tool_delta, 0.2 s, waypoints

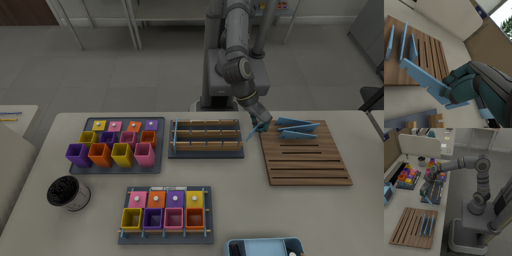R 215 562 374, 4 100 -2, 73 -4 -68, 0, tips 13 34 103, 20 44 105, 5 44 105. Base. Camera 694, -1 83 55, 100 1 0

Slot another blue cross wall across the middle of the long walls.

R475471494498501477500t507538472i494479488m498479485 B500500500
